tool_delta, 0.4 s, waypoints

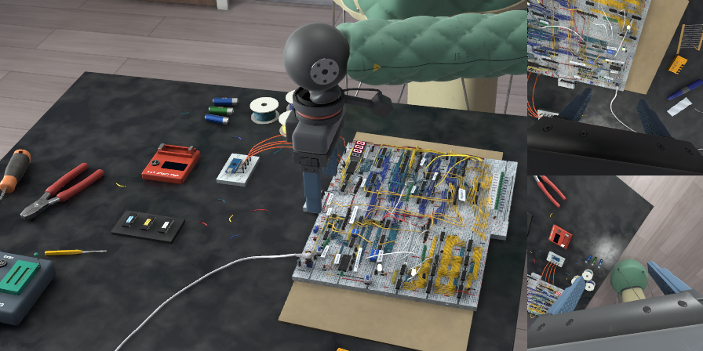R -274 592 1559, 0 100 0, -45 0 89, 110. L 24 756 1000, -1 100 0, -31 0 -95, 80. Camera 919, -5 59 81, 100 8 0

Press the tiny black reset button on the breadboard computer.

R501500501500500500500 L499492489501500500500
